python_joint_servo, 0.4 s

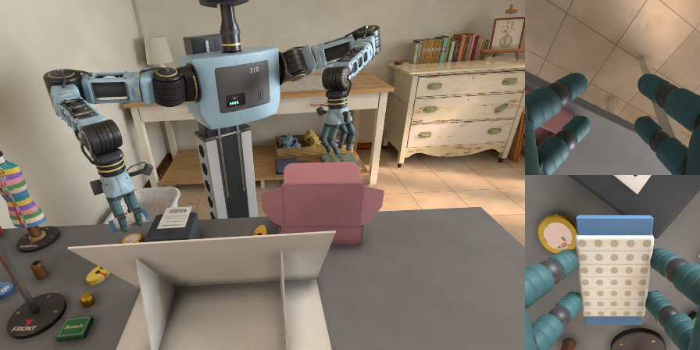R joints 73 114 -85 126 89 -78 8, 283 -464 888, 0 -1 -100, 100 7 0, 47, tips 18 -30 130, 19 33 131, -19 32 131, -19 -30 131. L joints 122 62 -124 137 89 -74 -18, 358 199 921, 11 0 -99, 0 100 0, 35, tips 18 25 131, 19 -26 131, -19 -25 131, -19 26 131. Torso joints 659. Base. Camera 1027 -490 1332, -76 45 -47, 53 84 -6
right.servo_j([1.276, 1.998, -1.484, 2.207, 1.555, -1.356, 0.148])
right.gripper.move(0.047)
right.move_thumb(0.018, -0.030, 0.130)
right.move_index(0.019, 0.033, 0.131)
right.move_middle(-0.019, 0.032, 0.131)
right.move_ring(-0.019, -0.030, 0.131)
left.servo_j([2.121, 1.088, -2.166, 2.400, 1.557, -1.289, -0.321])
left.gripper.move(0.035)
left.move_thumb(0.018, 0.025, 0.131)
left.move_index(0.019, -0.026, 0.131)
left.move_middle(-0.019, -0.025, 0.131)
left.move_ring(-0.019, 0.026, 0.131)
torso.move(0.659)
base.move(0.000, 0.000, 0.000)

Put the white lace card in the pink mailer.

right.servo_j([1.242, 1.698, -1.413, 2.337, 1.470, -1.416, 0.279])
right.gripper.move(0.032)
right.move_thumb(0.018, -0.020, 0.128)
right.move_index(0.019, 0.016, 0.127)
right.move_middle(-0.019, 0.015, 0.127)
right.move_ring(-0.019, -0.014, 0.127)
left.servo_j([2.122, 1.090, -2.166, 2.401, 1.557, -1.289, -0.321])
left.move_thumb(0.018, 0.026, 0.131)
